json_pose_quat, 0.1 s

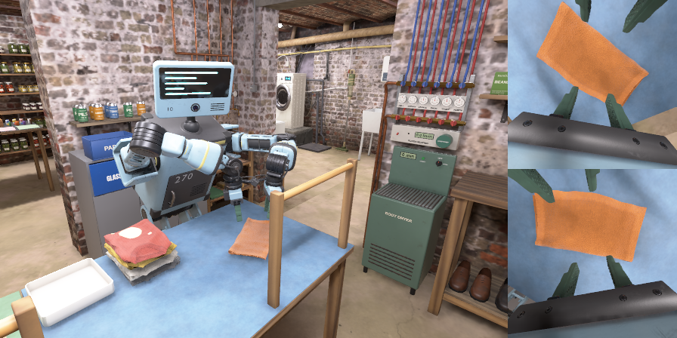R 464 -28 934, 7 11 -99, 81 -59 0, 51. L 532 72 935, -8 -12 -99, -80 59 -1, 51. Base. Camera 1246 -726 1478, -67 67 -32, 71 71 1
{"right": {"position": [0.464, -0.028, 0.934], "rotation": [0.031, -0.890, -0.451, -0.057], "gripper": 0.051}, "left": {"position": [0.532, 0.072, 0.935], "rotation": [0.060, 0.449, -0.891, 0.035], "gripper": 0.051}, "base": [0.000, 0.000, 0.000]}

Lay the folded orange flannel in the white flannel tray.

{"right": {"position": [0.461, -0.020, 0.918], "rotation": [0.025, -0.916, -0.396, -0.062]}, "left": {"position": [0.535, 0.065, 0.920], "rotation": [0.062, 0.394, -0.916, 0.031]}}
